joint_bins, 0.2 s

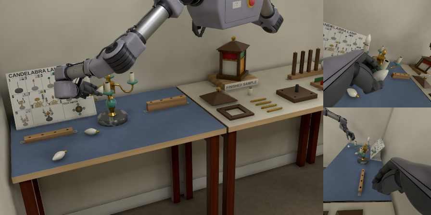R joints 4 47 129 83 -83 -6, 395 -256 376, -21 25 -94, 66 75 5, 0, tips 15 41 124, 21 52 125, 5 49 125, -12 41 60, -27 39 55. L joints -8 57 74 132 -69 -34, 372 428 242, -15 -83 -54, -97 23 -9, 26, tips 15 -27 124, 22 -67 125, 5 -68 125, -12 -42 56, -28 -40 51. Torso joints 710. Base. Camera -1017 1212 831, 71 -58 -40, -65 -76 -5

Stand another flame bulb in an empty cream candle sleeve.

128 128 128 128 128 128 0 128 128 128 128 128 128 128 128 128 128 128 128 128 128 128 133 124 130 140 124 147 29 128 128 128 128 128 128 128 128 128 128 128 128 128 128 128 128 128 128 128
